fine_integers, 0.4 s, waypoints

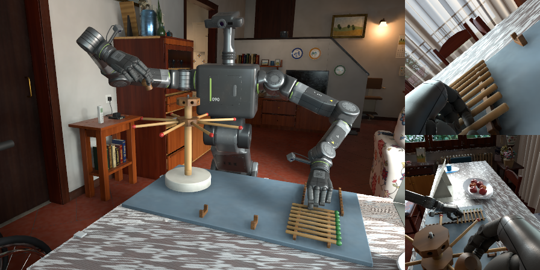R 489 -200 410, -51 39 -76, 53 84 8, 30, tips 15 25 125, 24 69 125, 7 70 126, -10 43 56, -22 42 51. L 525 384 19, 35 -4 -94, -93 10 -35, 0, tips 18 -36 105, 19 -57 107, 6 -43 69, -10 -40 62, -21 -40 56. Base. Camera 1423 279 476, -93 -27 -24, -28 96 1
48910,-20013,40967,-6460,-23849,-3460,2965,1470,2488,12487,2372,6948,12530,719,6958,12575,-974,4348,5555,-2190,4150,5087,52457,38412,1871,-19195,21433,-3881,0,1770,-3633,10528,1860,-5662,10691,638,-4341,6929,-984,-4012,6153,-2075,-3965,5568,0,0,0

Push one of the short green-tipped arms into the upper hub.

48921,-20002,40973,-6459,-23856,-3465,1496,1670,3688,12187,2262,6444,12376,619,6358,12375,-982,4284,5577,-2154,4151,5087,52504,38421,2844,-19208,21451,-3843,0,1843,-4064,10333,1892,-5173,10491,641,-4342,6486,-984,-4010,5860,-2099,-4008,5270,3,-7,-1
